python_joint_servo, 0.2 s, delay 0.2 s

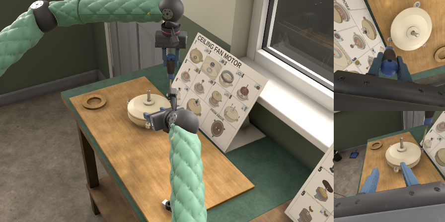R joints 78 48 -69 111 -58 46 -39, 736 -26 163, 2 91 -41, 100 -3 0, 52. L joints 110 30 -96 78 -75 97 -77, 897 141 228, 0 0 -100, -82 58 0, 32. Torso joints 456. Base. Camera 259 -941 936, 40 70 -60, 87 -50 0
right.servo_j([1.358, 0.838, -1.202, 1.936, -1.016, 0.809, -0.675])
right.gripper.move(0.052)
left.servo_j([1.919, 0.532, -1.671, 1.367, -1.300, 1.701, -1.347])
left.gripper.move(0.032)
torso.move(0.456)
base.move(0.000, 0.000, 0.000)

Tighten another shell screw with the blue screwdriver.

left.servo_j([1.959, 0.531, -1.735, 1.374, -1.261, 1.663, -0.479])
left.gripper.move(0.023)
